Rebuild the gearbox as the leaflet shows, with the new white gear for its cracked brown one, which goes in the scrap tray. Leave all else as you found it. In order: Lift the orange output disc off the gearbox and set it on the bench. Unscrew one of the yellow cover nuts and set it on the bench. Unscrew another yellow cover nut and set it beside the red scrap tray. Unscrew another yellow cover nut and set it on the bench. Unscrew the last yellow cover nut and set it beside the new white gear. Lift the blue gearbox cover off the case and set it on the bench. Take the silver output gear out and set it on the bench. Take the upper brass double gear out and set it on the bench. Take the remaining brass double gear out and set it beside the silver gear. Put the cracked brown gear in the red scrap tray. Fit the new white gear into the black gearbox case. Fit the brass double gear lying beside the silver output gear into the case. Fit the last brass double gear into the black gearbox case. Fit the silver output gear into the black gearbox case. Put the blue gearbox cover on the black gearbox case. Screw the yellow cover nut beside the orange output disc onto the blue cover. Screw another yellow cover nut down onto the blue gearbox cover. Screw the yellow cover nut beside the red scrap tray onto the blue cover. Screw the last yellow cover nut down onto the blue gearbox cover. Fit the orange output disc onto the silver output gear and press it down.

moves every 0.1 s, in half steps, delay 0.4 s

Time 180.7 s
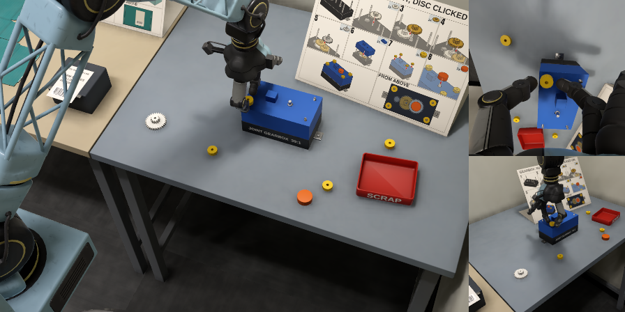C553 R489791508500600500553500585033t500471676i530622659m500527678r470625657e433644442

R500500500500598498500
R498502500500598500500
R500506498500598500500
R500508498500598500500
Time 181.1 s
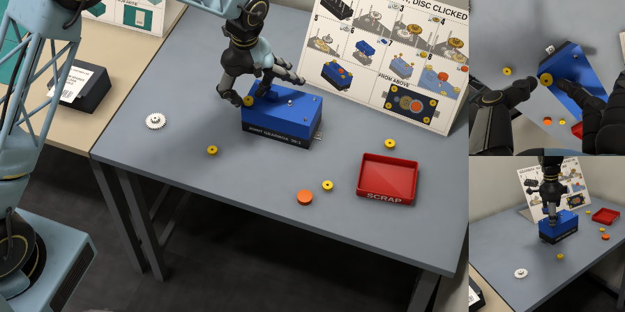C553 R489790508500600500596500527033t500471676i530622659m500527678r470625657e426644448

R498508500500598500500
R498506500498598500500
R500504500498598500500
R500502500500598500500
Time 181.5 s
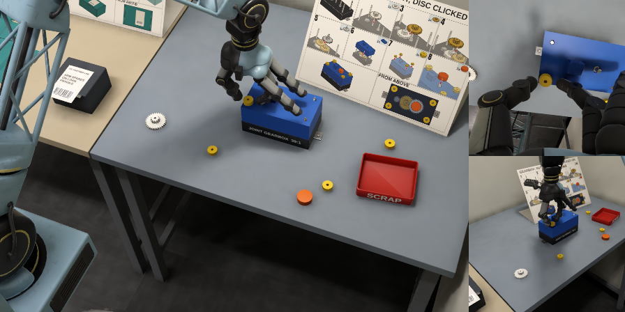C553 R489791508500600500589500455033t500471676i530622659m500527678r470625657e420645455

R498500500500598500500
R498498500500598500500
R498500501499598498500
R500502500498598500500
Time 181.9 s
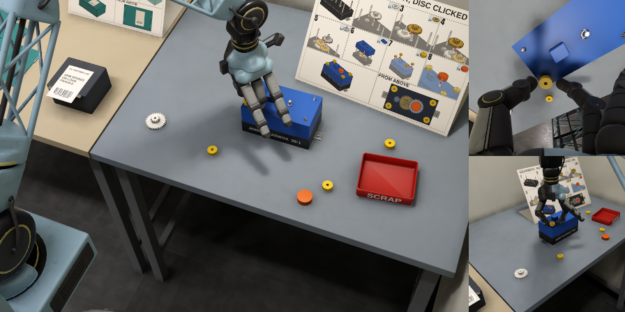C553 R489792508500600500535500406033t500471676i530622659m500527678r470625657e414648462

R500502502500596500500
R500502500500594500500
R498500500500592500500
R500500500500562500500
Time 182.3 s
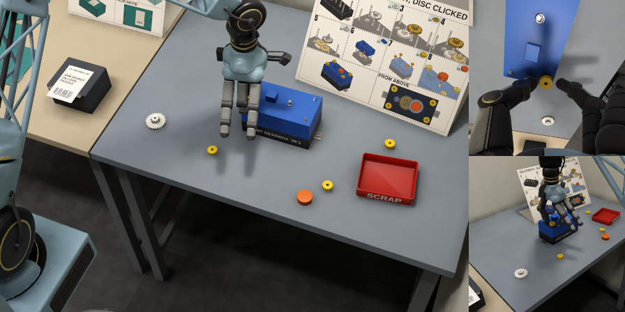C553 R489792508500600500463500407033t500471676i530622659m500527678r470625657e406651470

R500500500498526500500
hold
R500500500500498500500
hold
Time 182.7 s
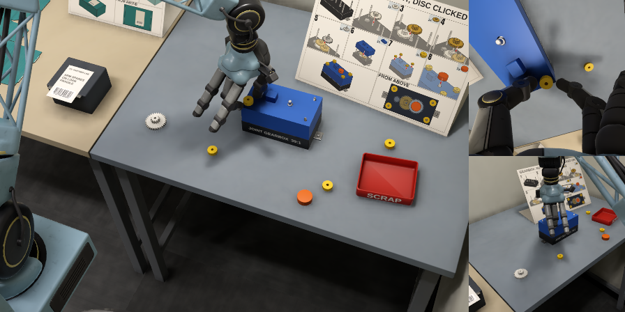C553 R489792508500600500416500446033t500471676i530622659m500527678r470625657e400655476

hold
Ri500503497m500499500
Rt500504500m500495500
hold
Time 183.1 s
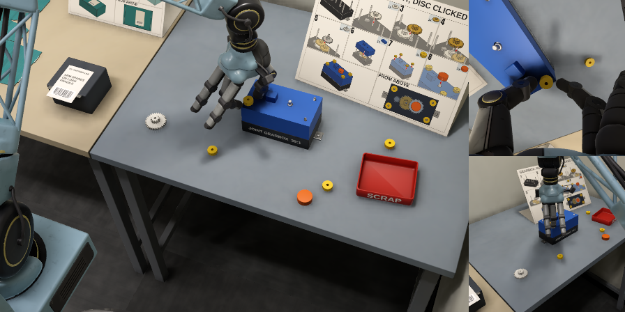C553 R489792508500600500415500448033t500471676i530622659m500527678r470625657e400655476

Rt500504500i500503497m500495500
Rt500504500m500495500
Rt500504500m500495500
Rt500499500m500499500
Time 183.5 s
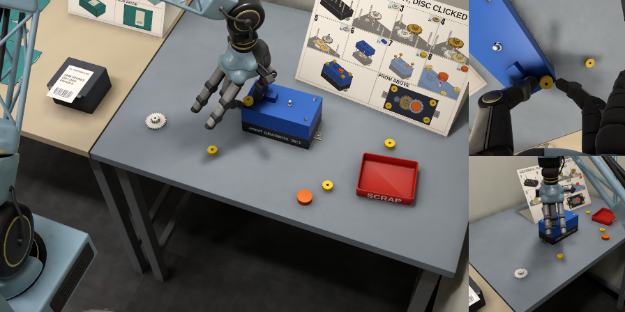C553 R489792508500600500415500448028t500473676i530622660m500524678r470625657e400655476

Rt500502499i500503497m500495498r500499501
Rt500506498i500499500m500489496r500496504
Rt500510497i500495504m500485494r500491507
Ri500493505r500491508
Rt500509497i500494504m500485495r500492506
Ri500496503r500492506
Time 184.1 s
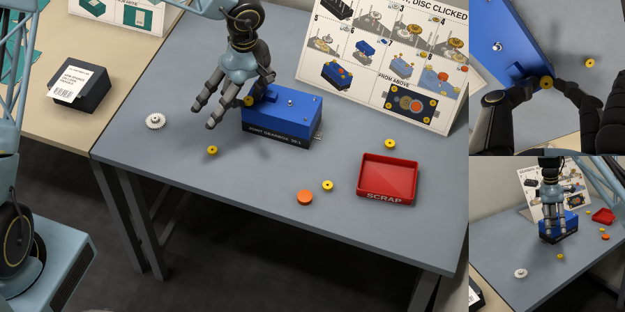C553 R489792508500600500415500448022t500475676i530621661m500520678r470625657e400655476

Rr500492505
Ri500502499r500492505
Ri500502498r500503498
Ri500502498r500506496
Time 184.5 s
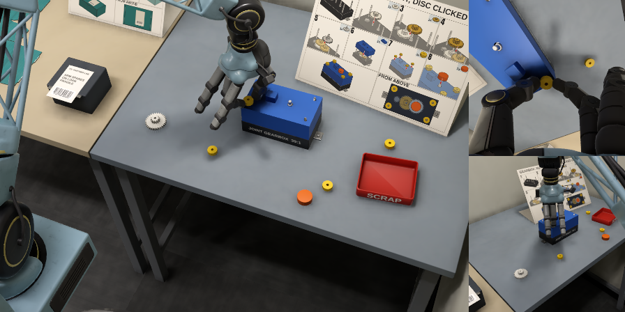C553 R489792508500600500415500448020t500476675i530607671m500519678r470614666e400655476

hold
Ri500506496r500506496
Ri500506496r500506495
Ri500506496r500506495
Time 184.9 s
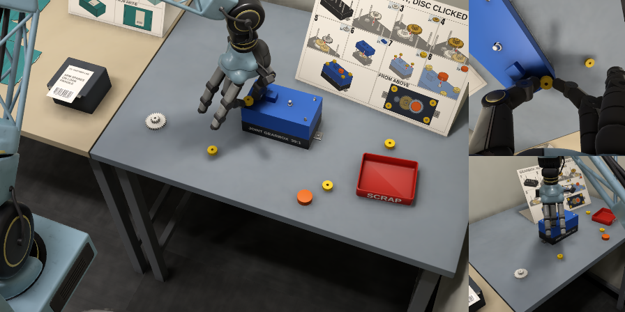C553 R489792508500600500415500448020t500476675i530608670m500519678r470612667e400655476

Ri500505496r500502498
Rr500503498
hold
hold
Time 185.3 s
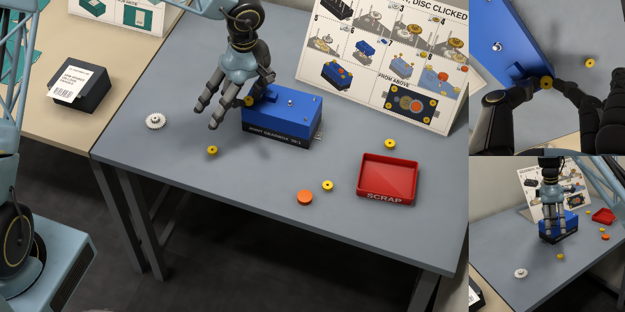C553 R489792508500600500415500448020t500476675i530615665m500519678r470617664e400655476

R500500500500462500500i500508493r500508492
R500500500500422500500i500508493
R500500498500404500500e536474461
R500500500500402500500
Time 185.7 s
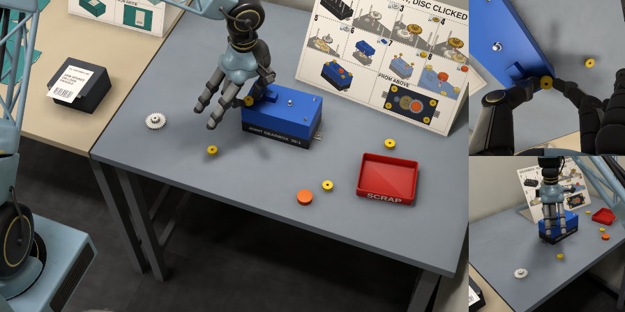C553 R489792508500600500415500448020t500476675i530618662m500519678r470619662e400655476

R500500500500402500500
R500500500500402500500r500501500
R500500500500402500500
R500500498500402500500
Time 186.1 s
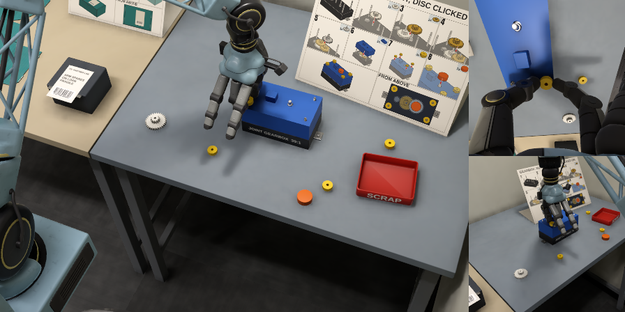C553 R489792508500600500464500407020t500476675i530626656m500519678r470625656e407651469

R500500498500402500500
R500500500500400502500
R500500500500400502500
R500500498502402500500
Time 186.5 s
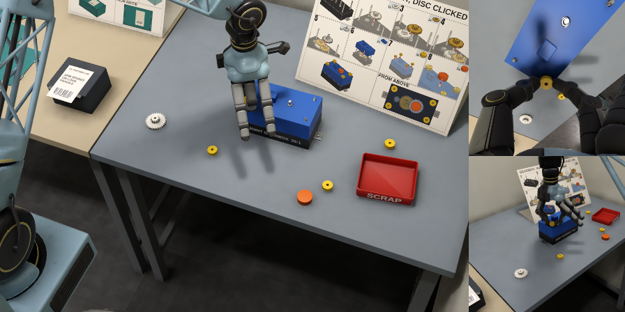C553 R489792508501600499536499407020t500476675i530626656m500519678r470627655e413647463

R500500498502402500500
R500500498500402502500
R500500500500402502500
R500500498500402500500
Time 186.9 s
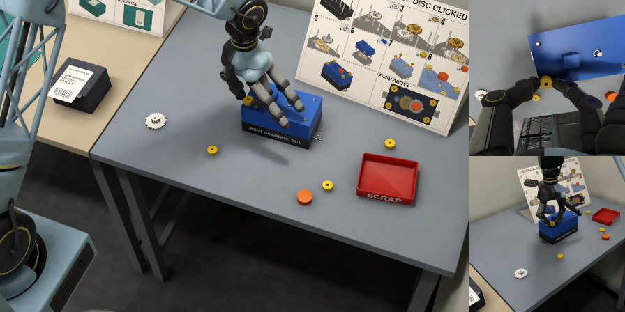C553 R489792508500600500590499456020t500476675i530626656m500519678r470626655e420645456

R500500498500402500500
R500500498500402500500
R500500498500402502500
R500500498500402502500
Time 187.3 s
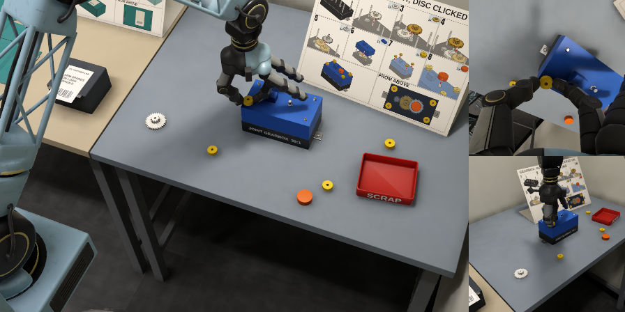C553 R489792508500600500598500519020t500476675i530626656m500519678r470626655e425645451

R500502498500402500500e537504465
R500500498500402500500
R500500498500402502500
R500502498500402502500
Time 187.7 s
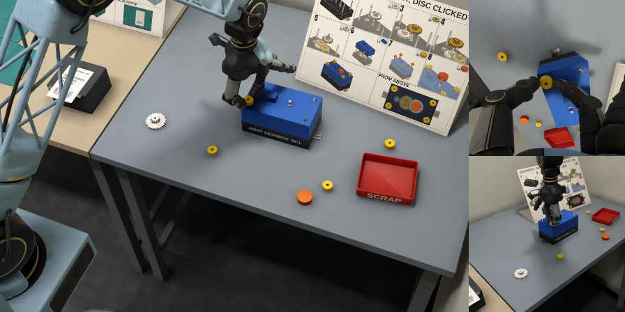C553 R489792509500600500552500585020t500476675i530626656m500519678r470626655e433645443

R501500496500402500500
R501500496500402500500
R500502498500402500500
R502502499500402502500
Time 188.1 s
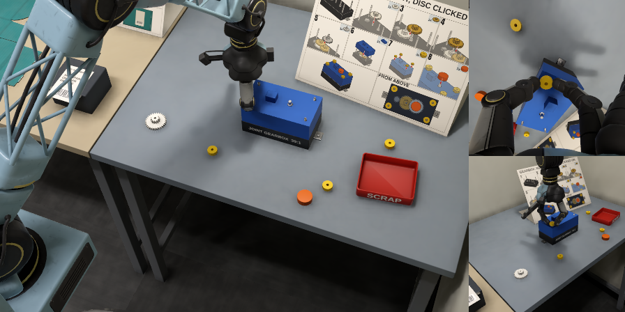C553 R489792509500600500481500598020t500476675i530626656m500519678r470626655e440646436

R501502496500402502500
R501502496500402500500
R500502498500402500500
R500502498498402500500
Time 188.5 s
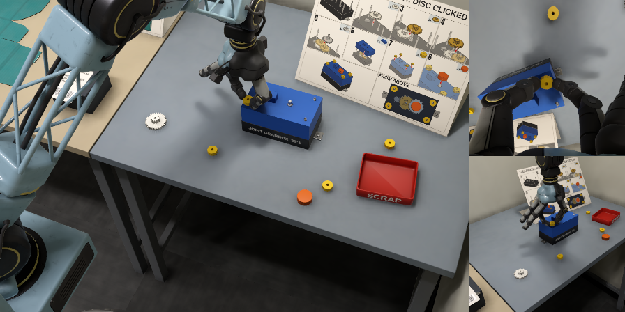C553 R488792508500600500420500560020t500477675i530626656m500519678r470626655e447648430

R502502499500404500500e541522466
R500502498500406500500
R501502496500406502500
R500502498500406502500
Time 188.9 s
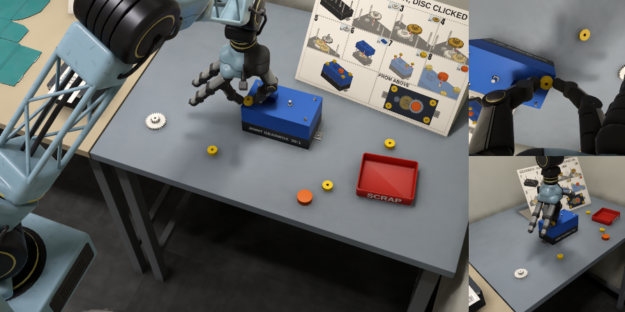C553 R489791508500600500400500490020t500477675i530626656m500519678r470626655e454651424

R502502499500410500500
R502502499500442500500
R500500498500478500500
hold
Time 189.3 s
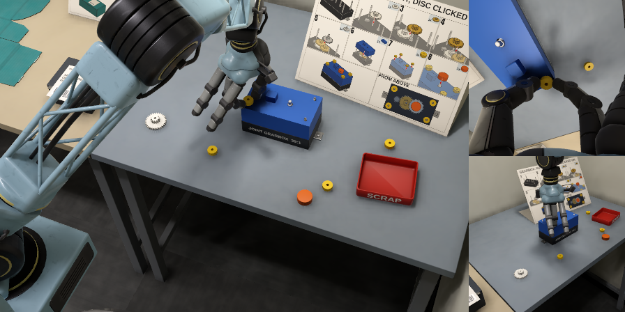C553 R489791508500600500425500434020t500477675i530626656m500519678r470626655e461655418

hold
R500498500
R500490500
R500474500
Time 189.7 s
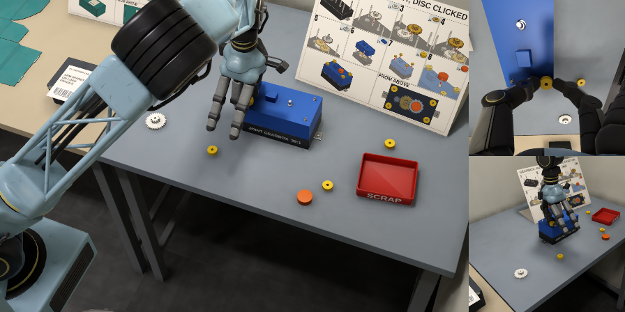C553 R489791508500600500453500412020t500476675i530626656m500519678r470626655e465658414

R496460499500508500500
R479458495500538500500
R462464489500572500500
R447474488500588500500
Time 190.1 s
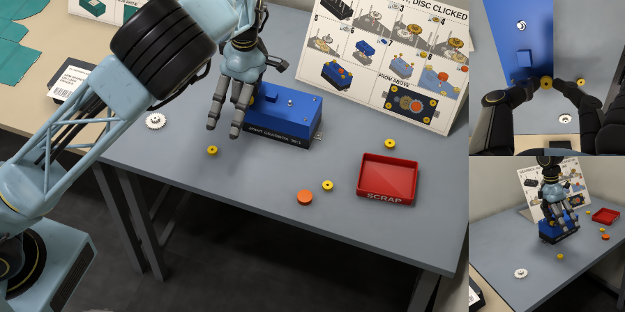C553 R489789508500600500453500412020t500476675i530626656m500519678r470626655e464657413

R444484487500588500500
R442494486500588500500
R442498484500588502500e443464517
R442502484500586502500e447468516
